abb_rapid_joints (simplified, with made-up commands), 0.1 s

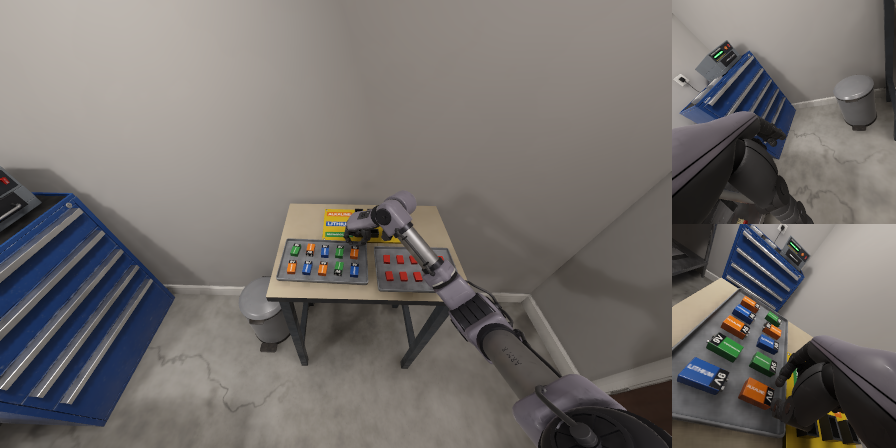R joints 25 39 92 55 -80 -27, 574 -454 44, 7 -2 -100, 87 49 5, 5, tips 15 31 123, 22 61 124, 5 43 73, -11 40 65, -27 38 59. L joints -5 12 133 9 -90 8, 414 302 -9, 0 0 -100, -100 0 0, 96, tips 15 12 123, 26 -105 124, 5 -106 125, -16 -106 122, -40 -102 103. Torso joints 388. Base. Head -41 45. Camera 221 -54 655, 53 -47 -70, -66 -75 0
T_ROB_R: MoveAbsJ [25.2,39.1,91.8,55.2,-79.7,-26.8], v10, fine, tool0;
T_ROB_R: g_MoveTo 5.5;
T_ROB_R: Set_thumb [15.4,31.5,122.9];
T_ROB_R: Set_index [21.7,60.9,123.8];
T_ROB_R: Set_middle [5.0,43.0,73.1];
T_ROB_R: Set_ring [-11.3,39.7,64.8];
T_ROB_R: Set_little [-27.1,37.8,58.9];
T_ROB_L: MoveAbsJ [-5.3,11.5,132.5,8.5,-89.7,7.8], v10, fine, tool0;
T_ROB_L: g_MoveTo 96.0;
T_ROB_L: Set_thumb [15.0,12.0,123.1];
T_ROB_L: Set_index [25.9,-105.4,124.4];
T_ROB_L: Set_middle [5.0,-106.2,125.3];
T_ROB_L: Set_ring [-16.1,-106.3,121.7];
T_ROB_L: Set_little [-39.7,-102.0,103.2];
Set_torso [388.5];
Set_base [0.0,0.0,0.0];
Set_head [-41.4,44.8];

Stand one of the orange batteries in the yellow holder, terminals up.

T_ROB_R: g_MoveTo 19.0;
T_ROB_R: Set_thumb [15.2,22.5,124.8];
T_ROB_R: Set_index [22.4,70.5,125.9];
T_ROB_R: Set_middle [5.0,43.0,74.2];
T_ROB_R: Set_ring [-11.3,39.9,66.0];
T_ROB_R: Set_little [-27.0,37.9,59.9];
Set_base [0.0,-0.2,0.0];
